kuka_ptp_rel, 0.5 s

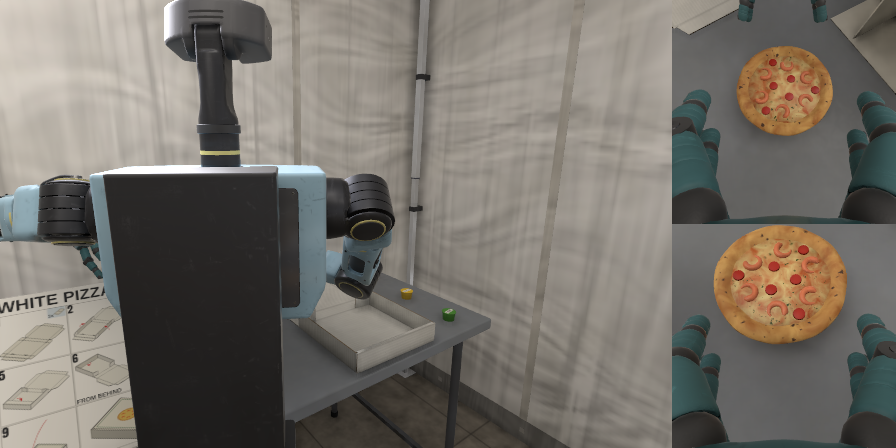R joints 41 11 -59 92 58 -62 67, 448 144 122, 10 70 -71, 99 -14 0, 112, tips 19 -66 131, 19 66 131, -19 66 131, -19 -66 131. L joints 70 69 -73 70 129 -93 -8, 473 357 208, -9 -70 -70, -99 13 0, 112, tips 18 66 131, 19 -66 131, -19 -66 131, -19 66 131. Torso joints 732. Base. Camera -588 -103 548, 97 -12 -23, -12 -99 1

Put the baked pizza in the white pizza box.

R: PTP_REL {A1 -0.03, A2 0.04, A3 -0.02, A4 0.14, A5 -0.08, A6 -0.01, A7 0.09}
R: GRIP(111.1)
L: PTP_REL {A1 -4.25, A2 -3.46, A3 -4.20, A4 -5.31, A5 1.23, A6 5.07, A7 -7.18}
